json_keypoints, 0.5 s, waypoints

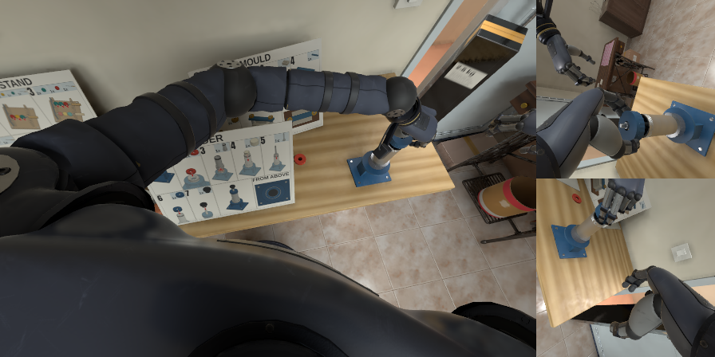R 579 -462 263, 30 -13 -95, 42 91 1, 65, tips 15 7 124, 23 87 125, 6 87 125, -10 40 66, -21 40 60. L 535 -224 227, 41 -1 -91, 3 100 0, 49, tips 15 -14 124, 24 -78 126, 6 -78 125, -10 -42 56, -22 -42 51. Base. Head 18 68. Camera 104 17 759, 36 12 -93, 31 -95 0
{"right": {"points": [543.2, -446.2, 376.8, 560.9, -500.4, 263.0, 596.8, -423.3, 263.6], "thumb": [14.6, 6.7, 124.0], "index": [23.3, 86.9, 125.5], "middle": [5.9, 86.8, 125.3], "ring": [-9.6, 40.2, 65.7], "little": [-21.0, 39.5, 59.5]}, "left": {"points": [486.1, -222.2, 336.6, 536.2, -189.6, 227.0, 534.2, -258.2, 227.2], "thumb": [15.0, -14.2, 124.4], "index": [24.1, -77.6, 125.7], "middle": [6.1, -78.2, 125.3], "ring": [-9.8, -42.1, 56.5], "little": [-21.9, -41.6, 51.1]}, "base": [0.0, 0.0, 0.000], "head": [0.315, 1.187]}

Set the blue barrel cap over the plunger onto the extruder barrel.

{"right": {"points": [543.1, -446.3, 376.8, 560.8, -500.6, 263.0, 596.8, -423.4, 263.7], "thumb": [14.7, 6.8, 124.1], "ring": [-9.6, 40.1, 65.5], "little": [-21.2, 39.5, 59.3]}, "left": {"points": [485.8, -222.1, 323.4, 535.7, -196.7, 213.9, 534.1, -250.8, 214.0], "thumb": [15.9, -35.3, 121.2], "index": [22.8, -66.4, 124.2], "middle": [6.1, -68.0, 123.1], "ring": [-9.9, -41.9, 56.4], "little": [-21.2, -40.8, 51.8]}}
